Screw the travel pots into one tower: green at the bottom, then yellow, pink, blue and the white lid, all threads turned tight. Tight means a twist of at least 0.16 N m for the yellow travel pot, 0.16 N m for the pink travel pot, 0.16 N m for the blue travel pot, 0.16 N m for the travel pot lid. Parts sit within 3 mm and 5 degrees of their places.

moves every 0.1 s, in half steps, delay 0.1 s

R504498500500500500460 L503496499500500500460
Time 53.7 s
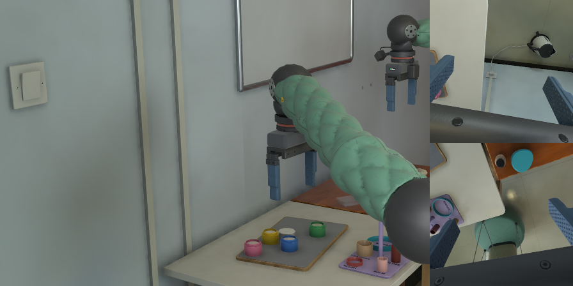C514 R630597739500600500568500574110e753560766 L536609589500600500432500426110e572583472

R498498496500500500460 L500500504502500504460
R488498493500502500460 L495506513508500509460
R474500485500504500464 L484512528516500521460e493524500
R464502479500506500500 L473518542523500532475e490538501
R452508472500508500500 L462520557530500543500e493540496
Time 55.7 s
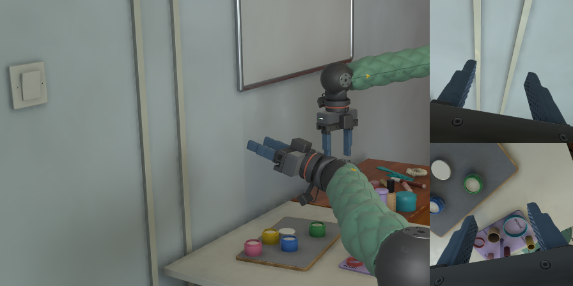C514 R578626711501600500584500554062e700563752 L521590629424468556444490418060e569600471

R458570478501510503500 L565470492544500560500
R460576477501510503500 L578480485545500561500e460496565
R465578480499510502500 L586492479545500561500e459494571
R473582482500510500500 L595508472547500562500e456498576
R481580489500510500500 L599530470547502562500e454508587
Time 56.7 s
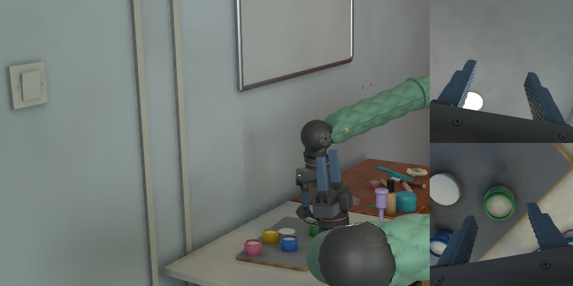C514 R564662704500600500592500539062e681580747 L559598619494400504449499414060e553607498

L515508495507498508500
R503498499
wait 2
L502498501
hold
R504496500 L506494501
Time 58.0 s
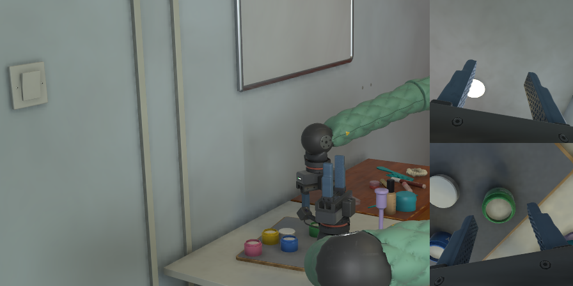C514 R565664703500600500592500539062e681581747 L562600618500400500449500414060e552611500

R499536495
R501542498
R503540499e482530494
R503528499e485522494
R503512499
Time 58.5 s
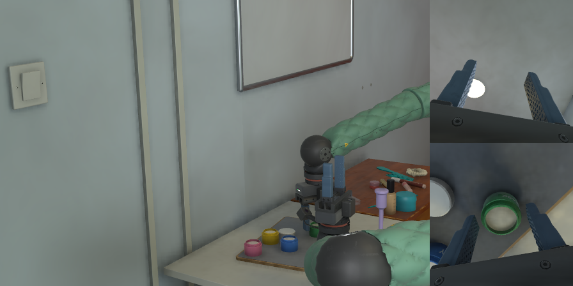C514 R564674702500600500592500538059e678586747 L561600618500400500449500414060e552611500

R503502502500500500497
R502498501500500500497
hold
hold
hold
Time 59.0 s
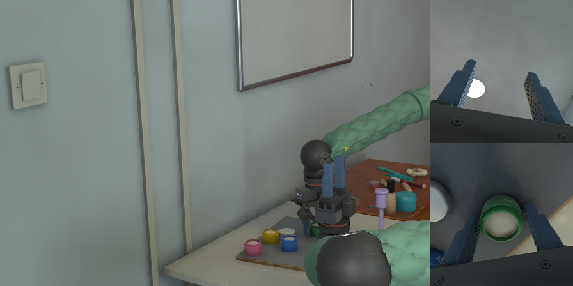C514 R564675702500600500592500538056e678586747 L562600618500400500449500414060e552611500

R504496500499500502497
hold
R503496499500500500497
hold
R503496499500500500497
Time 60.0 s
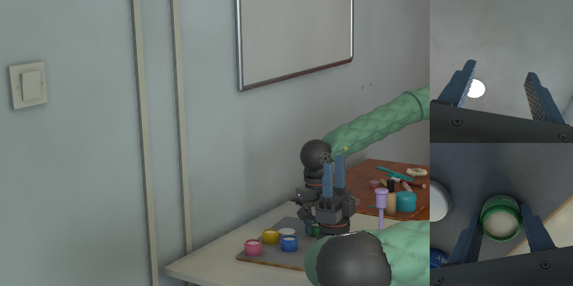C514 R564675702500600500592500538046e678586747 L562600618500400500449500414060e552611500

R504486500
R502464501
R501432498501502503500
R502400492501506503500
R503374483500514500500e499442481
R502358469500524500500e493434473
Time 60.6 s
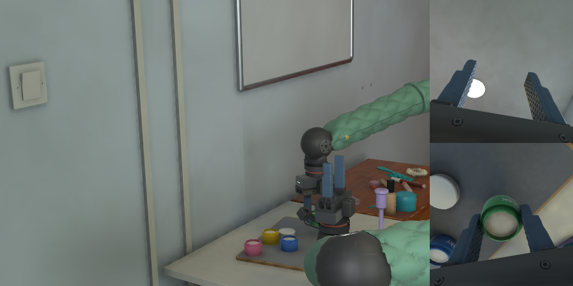C514 R564664702499600500593501537045e680581747 L561600618500400500449500414060e552611500

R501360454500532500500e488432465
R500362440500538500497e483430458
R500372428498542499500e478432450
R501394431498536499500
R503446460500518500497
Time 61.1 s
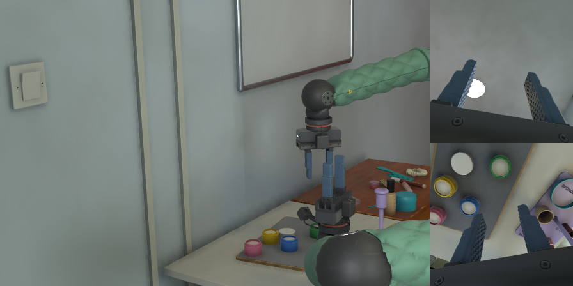C514 R564629689500600500600500509040e680560739 L562600618500400500450500414060e552611500

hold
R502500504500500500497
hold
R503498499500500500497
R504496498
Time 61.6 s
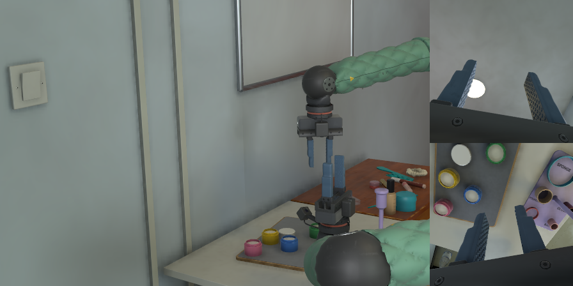C514 R563623685500600500600500500034e680556736 L561600618500400500449500414060e552611500

R503496499500500500531
R503504511
R504516525
R506542541
R505572547
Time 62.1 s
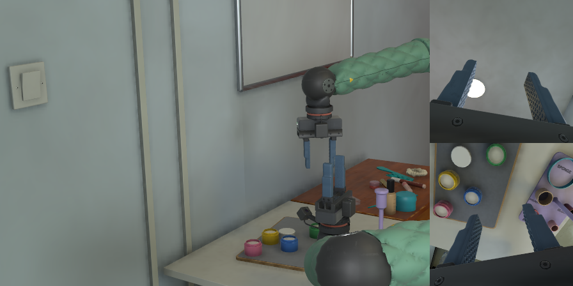C514 R564625688500600500600500500062e681559738 L562600618500400500449500414060e552611500

R505602547e491562523
R505622542e485570521
R504622533e483572518
R505616524e481568512
R504592514
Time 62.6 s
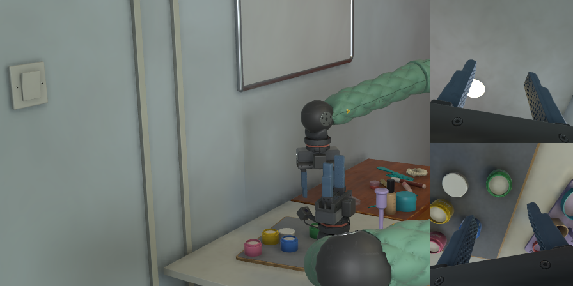C514 R564650698500600500600500500062e680570743 L561600618500400500450500414060e552611500

R503564506
R503534502
hold
R503500499
hold
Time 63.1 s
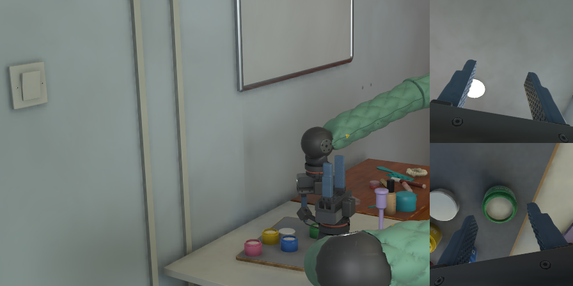C514 R564666699500600500600500500062e679578745 L562600618500400500449500414060e552611500

R503498499500500500497
R501502503
R498512503
R498524503
R502534501
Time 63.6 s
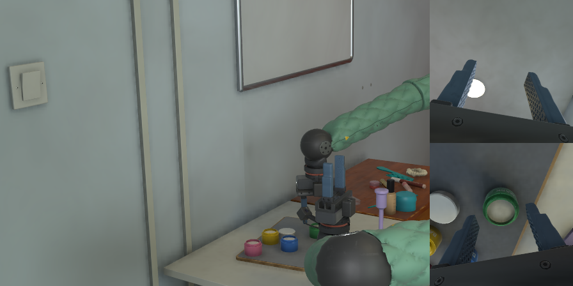C514 R564668700500600500600500500059e678579745 L562600618500400500449500414060e552611500

R503534499
R503528499
R503516499
hold
R503498499
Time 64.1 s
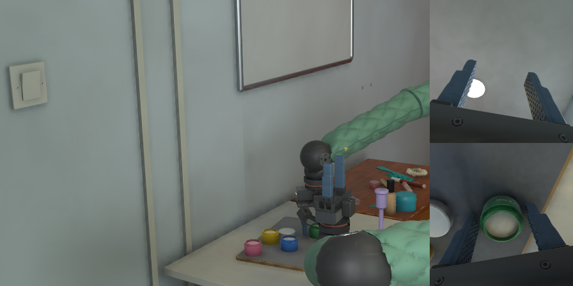C514 R564675700500600500600500500059e677583745 L561600618500400500449500414060e552611500

hold
R503496499499500502497
hold
hold
R502498501500500500497
hold
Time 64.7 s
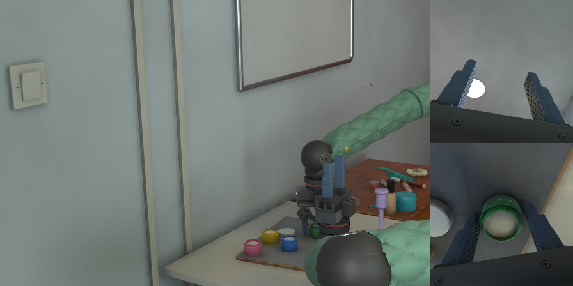C514 R564675700500600500600500500053e677583745 L562600618500400500450500414060e552611500

R503498499500500500497
R503496499
R503496499500500500497
hold
R503496499500500500497
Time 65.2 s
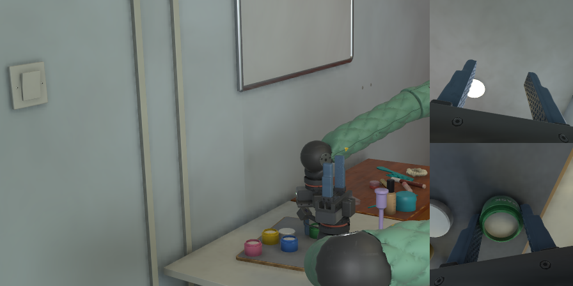C514 R564675700500600500600500500047e677583745 L562600618500400500449500414060e552611500

hold
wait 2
R502484501500500500497
R502462501
R504430498502502501500e499470490
R504398493502504501500e503454488
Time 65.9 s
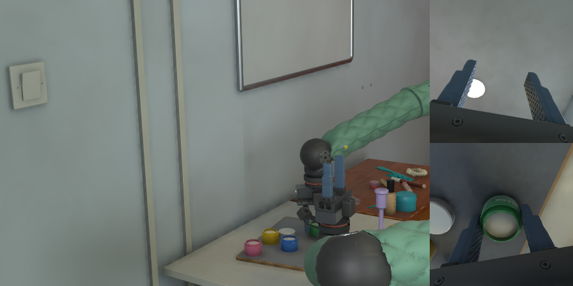C514 R563672700500600500600500500045e677582745 L561600618500400500449500414060e552611500

R504372481500508500500e501444482
R501360470499514502500e498440476
R500358456500520500500e493440468
R501364443500522500500e486440460
R500366428498524499500e480436451
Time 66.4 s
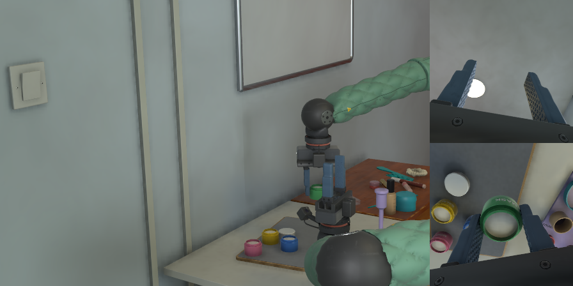C514 R564642694499600500600501491045e680565741 L562600618500400500450500414060e552611500

R501374415500526500500
R501386406500526500500
R500392396500526500500
R499404391500524500500e465452429
R499410382500524500500e461450420
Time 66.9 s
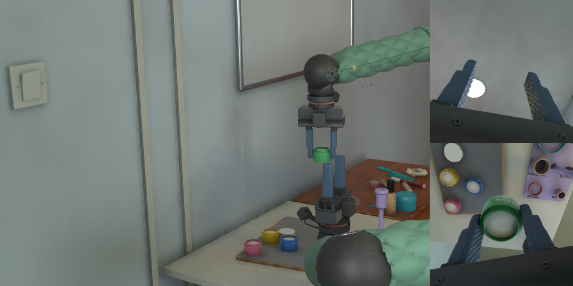C514 R563612672500600500595500469045e677547728 L562600618500400500449500414060e552611500

R500424373500522500500e460456417
R500432366499522502500e456462412
R499450367499516502500e455474411
R500462366498510499500e450484411
R501486375498506499500e450496420
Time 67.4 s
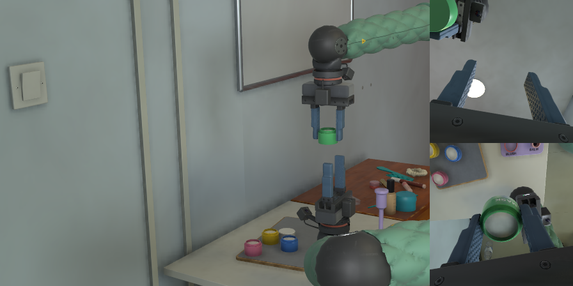C514 R562593636499600500587501451045e668532703 L562600618500400500450500414060e552611500

R499514398
R502534434
R503540471
R503538495
R504534500
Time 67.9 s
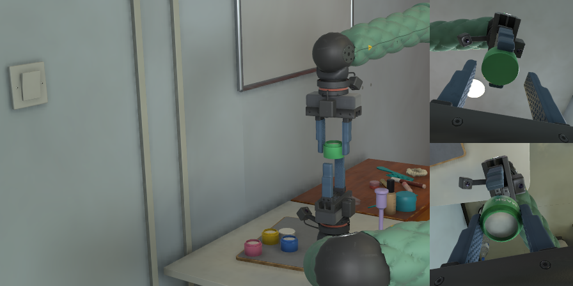C514 R562598618500600500586500449045e663533695 L561600618500400500449500414060e552611500

R504522500
R503510499
hold
hold
hold
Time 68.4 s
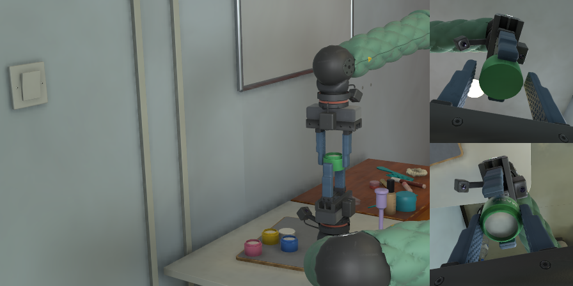C514 R561604617500600500586500449045e661535696 L562600618500400500450500414060e552611500

hold
R504496500
R506496501
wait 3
R502496501 L504496500500500500495
hold
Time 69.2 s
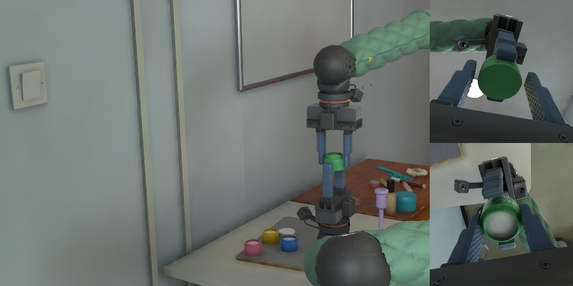C514 R562603618500600500586500449045e662535696 L562600618500400500449500414060e552611500

hold
L502498501500500500495
hold
L503496499500500500495
L504496500
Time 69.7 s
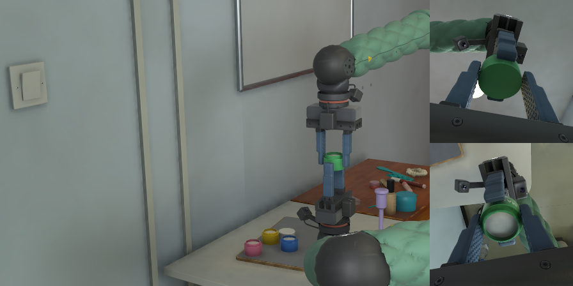C514 R562603618500600500586500449045e662535696 L561600618500400500450500414050e552611500

L503496499500500500495
hold
L503496499500500500495
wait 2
R504496500502500501517
hold
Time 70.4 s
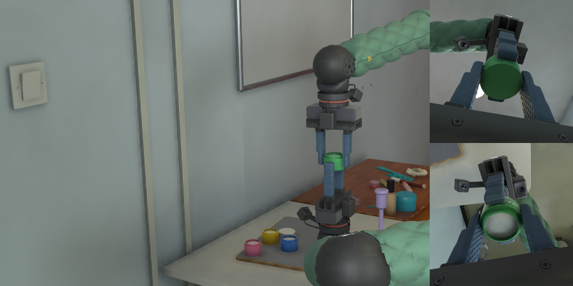C514 R562603618500600500586500449046e662535696 L562600618500400500450500414044e552611500

hold
hold
hold
hold
R503492499 L504496500499500502505
R504474500
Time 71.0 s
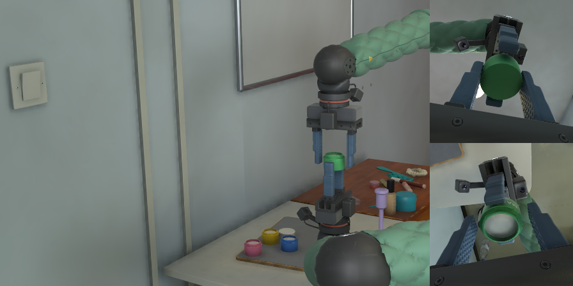C514 R562603618500600500586500449063e662535696 L561600618499400500449500414044e552611500

R502456504
R496442519e501496491
R488444541e498500499
R474462577500498500500e495516516
R461488607500496500500e489534531 L502498501500502500500e498514503
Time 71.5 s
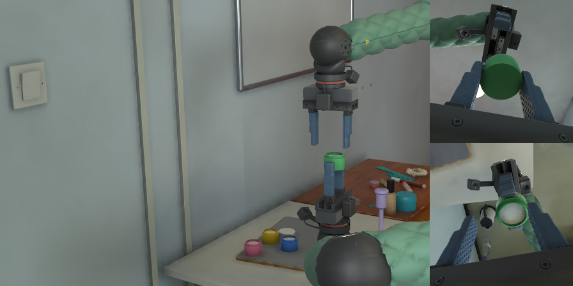C514 R560592623500600500586500449063e664532696 L562600618500400500449500414044e552611500

R452516627500492500500e484552539 L502498501500506500500e500522500
R451534629500490500500e480560539 L502498501500508500500e501522498
R453550625500488500500e478566538 L503496499500508500500e500518500
R457560618500486500500e474570533 L504496498500510500500e500516500
R458570612502484501500 L504496498500510500500e501516498
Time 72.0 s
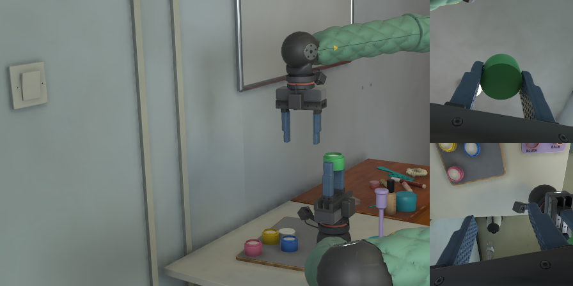C514 R546602658500600499591499458063e663545709 L561600618500400500444500417044e553615499

R461578607501484503500 L504496500500510500500e500518500
R462592601502486501500 L504496500500510500500e499512506
R465600593500486500500 L504496500500512500500
R470608580502486501500 L503496499500510500500
R475618571501484503500 L503498499499510502500e500512504
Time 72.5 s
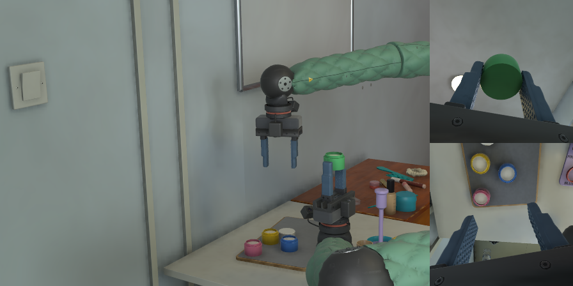C514 R536623681500600499595499469063e659559715 L562600618499400500437500422044e553617498

R481624556501484503500 L503496499501510503500
R486630545500486500500 L503496499502510501500e499518502
R491624527500488500500 L504496500500510500500
R496608514502488501500e474574494 L503498499500508500500
R501582505502490501500e477558491 L505496499500506500500
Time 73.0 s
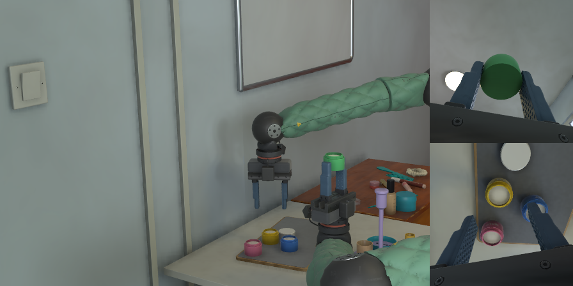C514 R531656692500600499598500481063e655579721 L561600618500400500430500428044e554619497

R502550501e481544489 L504496500
R503522499e484530488 L504496500500502500500
hold
hold
hold
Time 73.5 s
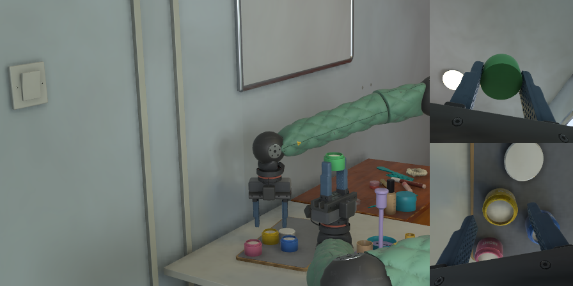C514 R531666693500600500599500484063e653585721 L562600618500400500429500430044e554619497

hold
hold
L504494500
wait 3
R500506500500500500495
R498516499
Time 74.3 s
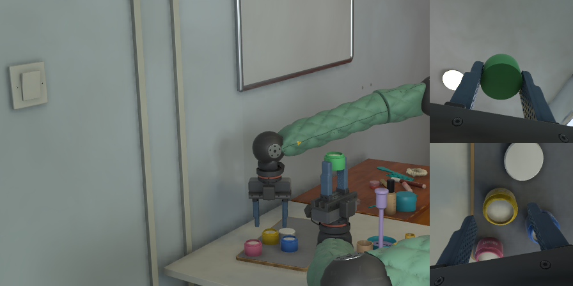C514 R531666693500600500599500484063e653585721 L562600618500400500429500430044e554619497

R500530500
R502534501
R503530499
R503522499
R503510499
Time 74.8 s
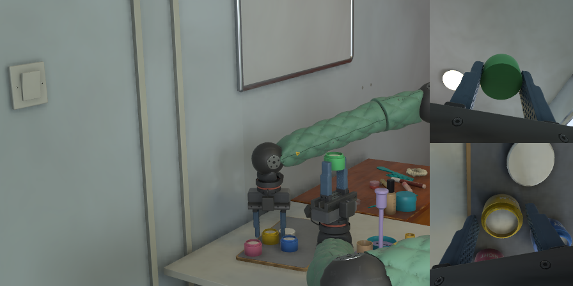C514 R530674693500600500599500484058e652590721 L562600618500400500429500430044e554619497

hold
hold
hold
R504496500500500500494
hold
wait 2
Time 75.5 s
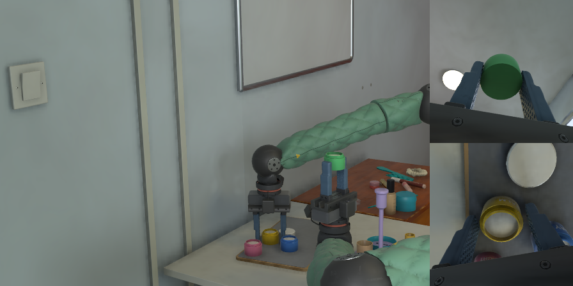C514 R531675693500600500599500484057e652590721 L562600618500400500429500430044e554619497

R502498501499500502494
hold
R503498499500500500494
R503496499
hold
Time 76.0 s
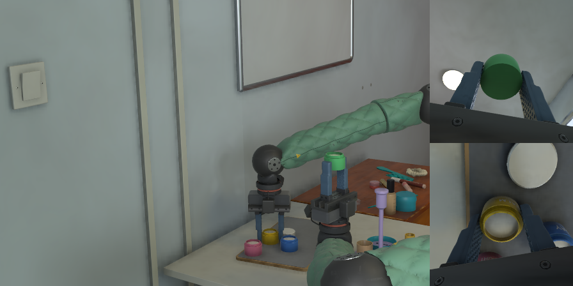C514 R530675693500600500599500484046e652590721 L562600618500400500429500430044e554619497

hold
R503486499
R503466499
R504436498500496500500 L503496499500502500500
R507404492500490500500 L503496499499504502500
